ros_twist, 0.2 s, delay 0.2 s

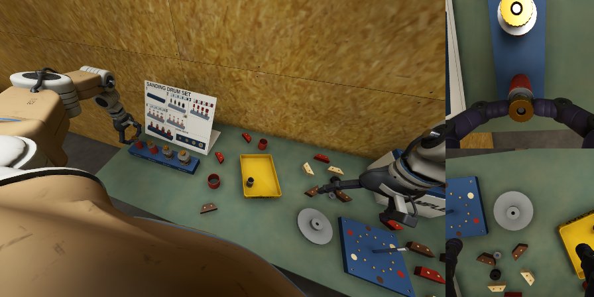R 356 -201 262, 0 0 -100, 0 100 0, 126, tips 0 -74 146, 0 74 147. L 318 658 102, 0 0 -100, -99 -15 0, 20, tips 0 20 130, 0 -17 130. Base. Head 28 51. Camera 83 38 657, 55 29 -78, 47 -88 0

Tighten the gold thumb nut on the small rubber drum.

right_twist: {linear: {x: 0.000, y: 0.000, z: 0.000}, angular: {x: 0.00, y: 0.00, z: 0.00}}
right_gripper: {position: 0.126}
right_thumb: {thumb_x: 0.000, thumb_y: 0.000, thumb_z: 0.000}
right_index: {index_x: 0.000, index_y: 0.000, index_z: 0.000}
left_twist: {linear: {x: 0.001, y: -0.001, z: 0.000}, angular: {x: -0.01, y: 0.02, z: -2.05}}
left_gripper: {position: 0.005}
left_thumb: {thumb_x: 0.000, thumb_y: 0.000, thumb_z: 0.000}
left_index: {index_x: 0.000, index_y: 0.000, index_z: 0.000}
cmd_vel: {linear: {x: 0.000, y: 0.000}, angular: {z: 0.00}}
head: {pan: 0.00, tilt: 0.00}
